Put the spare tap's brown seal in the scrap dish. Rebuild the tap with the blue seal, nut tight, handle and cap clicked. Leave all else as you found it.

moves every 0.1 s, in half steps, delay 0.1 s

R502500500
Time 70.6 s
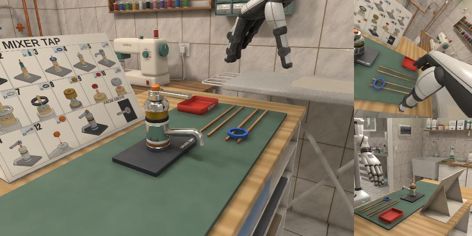C521 R553524422500600500431500572136t521485675i530648677m506649678r482650673l460647646e660459337

hold
Ri501500500m501500500r500485502l500497502
Ri503500500m502500500r501441491l502469509
Rm503500500r502416458l509424494
Ri503501500r503429424l511414454
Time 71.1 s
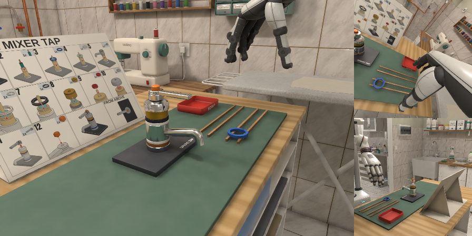C521 R553524422500600500431500572136t521485675i532648677m507649678r483608670l461627654e660459337

R500498500r501468434l507445436
Rr501494465l501486451
Rr501500492l500502478
Ri500499500r501500497l501501492
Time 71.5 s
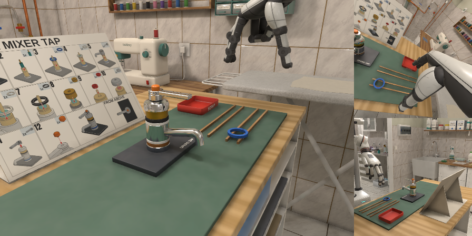C521 R552524422500600500431500572136t521484675i534648677m509649678r485557596l469555591e660459337

R496498498500494500500t500506502i500494501m500494500l501500495
R486496491500484500500t500511502i500489501m500488500
R473494483500470500500t500511501i500493499m500488500
R459492476500456500500t500511500m500488500
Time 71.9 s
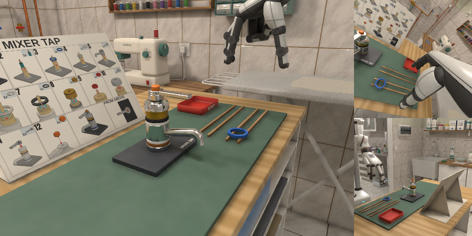C521 R550523421500600501425500566125t522493677i534637680m509640678r486557594l470555585e660459338

R449490469498446502500t500509499i500494498m500488500
R446490467498442502500t500511500i500489500m500488500
R444490467498440502500t500512500i500488500m500488500
R444490467498440502500t500512500i500487500m500488500
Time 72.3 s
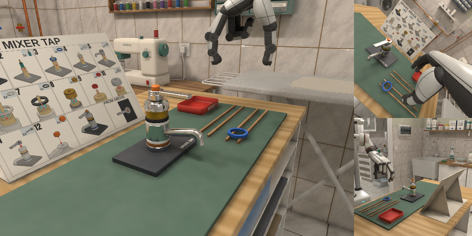C521 R539522414501600501405501530099t522505677i534627678m509625678r486557593l470555585e653458343

R444490467496442504500t500510500i500488500m500488500
R444490465496440502500t500510500i500488500m500488500
R444492465498440502500t500510500i500488500m500488500
R444492465496440502500t500510500i500488500m500488500
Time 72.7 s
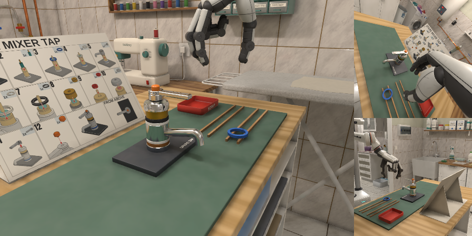C521 R526520407501600501401501484070t522519677i534611678m509610678r486557593l470555585e641458352

R438494463496442502500t500509500i500490500m500495500
R430498458496446502500t500510500i500495500m500495500
R422502452498450500500t500502499m500497499
R418504450498454500500t501513497i499492498m500490497r500501497l501501497
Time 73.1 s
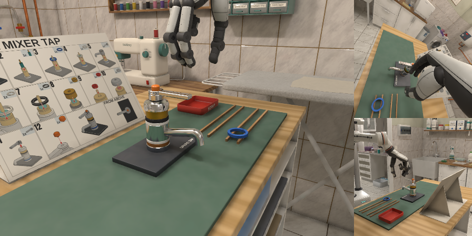C521 R511519398500600501417501445048t522531677i534600678m509601678r486557593l470555585e625462363

R417506448498456502500t500502500i500499500m500499500r500500501l501500500
R422508452498460502500t500509499i500496499m500497499r500500499l501500499
R436506459498466500500t501518496i499492498m500493498r500501497l500500497
R457504472498478500500t499498501i500502501m500503501r500500501l500500501
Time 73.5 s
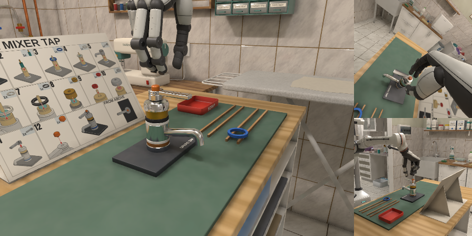C521 R493521387501600501439501421036t522538675i533596677m509596677r486557593l470556584e603472370

R479500485498488502500
Rr500500503
Rt500495501
hold
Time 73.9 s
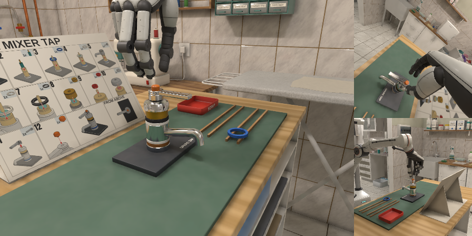C521 R489521384500600500446501416043t521535677i533599678m509599678r486557594l470556585e593480373

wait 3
R504496500
hold
R504496500
hold
hold
R502514500
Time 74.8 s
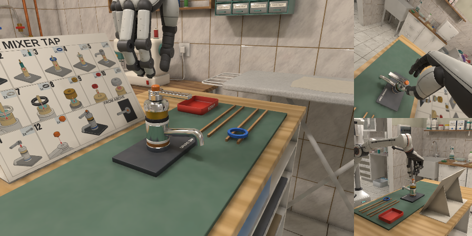C521 R489521385500600500446500416044t521534677i533599678m509599678r486557594l470556585e594479373

R500534500500498500500
R500546500
R502548500
R504538500
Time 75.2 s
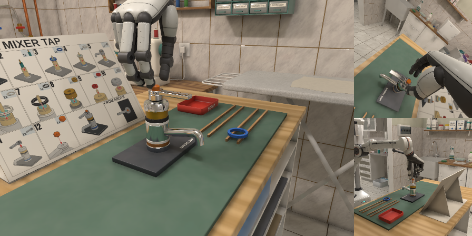C521 R488528385501600500447500415044t521534677i533599678m509599678r486557594l470556585e594479372

R504524500
hold
R502500500
R502498500
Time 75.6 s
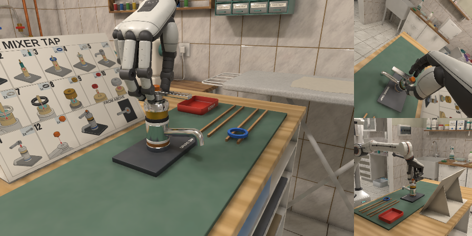C521 R488534385501600500447500415044t521534677i533599678m509599678r486557594l470556585e595478372

hold
Rt500504500i500496500m500497500
Rt500507500i500494500m500495500
Ri500494500
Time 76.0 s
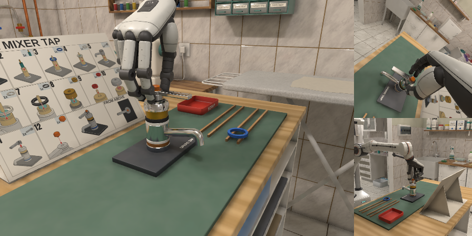C521 R488534385500600500447500415043t521535677i533598678m509599678r486557594l470556585e595478372

Rt500505500i500494500m500495500
Rt500505500i500494500m500495500
Ri500494500m500495500
Rt500499500m500495500
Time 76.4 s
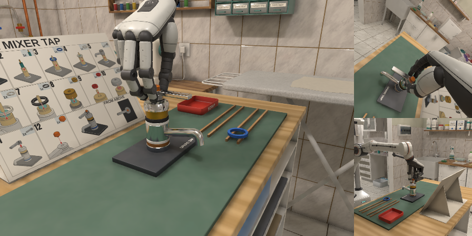C521 R488534385500600500447500415028t521541677i533590679m509592678r486557594l470556585e595478372

Ri500499499m500495500
Rm500495500
Rt501509498i500494498m500498499
Rt502522494i499488497m500494496r500500496l500500497
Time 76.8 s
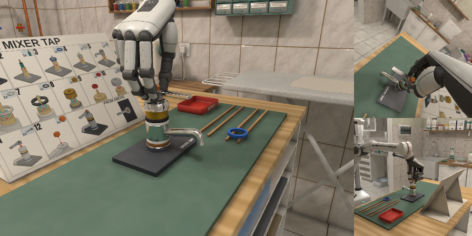C521 R488534384500600500447500415026t521540677i534589678m509587678r486557594l470556585e595478372

Rt502528492i498485496m500490495l501500496
Rr500500496l501501496
Rt503525492r500500496l501501496
Rr500500496
